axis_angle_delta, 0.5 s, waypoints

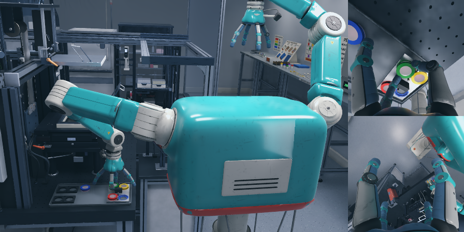R 330 -131 617, 0 0 -100, 0 100 0, 126, tips 0 -73 123, 72 0 123, 0 72 123, -72 0 123. L 361 385 28, 0 0 -100, 98 -19 0, 35, tips 0 24 123, 83 0 118, 0 -24 123, -83 0 118. Base. Camera -838 365 740, 93 -17 -32, -17 -99 4

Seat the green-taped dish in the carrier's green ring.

right position: 0.0 0.0 0.0
left position: -0.1 0.0 -0.4; gripper: 4.0; thumb: 0.0 0.3 0.0; index: 0.1 0.0 0.0; middle: 0.0 -0.3 0.0; ring: -0.1 0.0 0.0
base: 0.0 0.0 0.0
